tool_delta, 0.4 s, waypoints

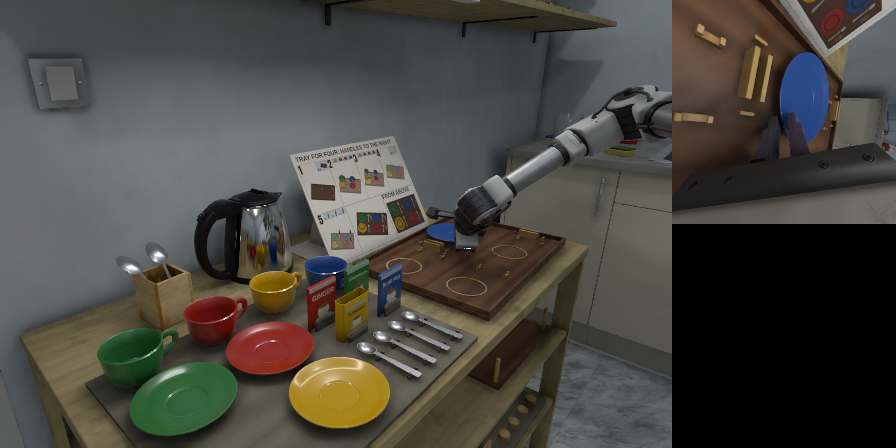R 317 427 1052, 8 67 74, 9 -75 66, 13. Base. Camera 461, 0 34 94, 100 1 0

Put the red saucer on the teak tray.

R512527361501501498500
